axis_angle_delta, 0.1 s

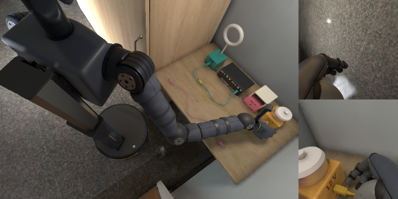R 287 -843 890, 66 -29 -69, -41 -91 0, 13, tips 15 27 124, 15 67 125, 6 43 74, -10 41 64, -22 39 58. L 119 276 640, -63 11 -77, -56 -76 35, 96, tips 15 12 123, 21 -106 124, 4 -106 125, -13 -107 122, -28 -104 102. Base. Camera -152 -387 1648, 36 18 -92, 44 -90 0

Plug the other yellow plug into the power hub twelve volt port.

right position: -1.2 1.6 1.6; rotation: 0.36 0.17 0.92 3.8; gripper: 1.3; thumb: 0.0 0.0 0.0; index: 0.1 0.0 0.0; middle: 0.0 0.0 0.1; ring: 0.0 0.0 0.1; little: 0.1 0.0 0.1
left position: 0.0 0.0 0.0
base: 0.0 0.0 0.0
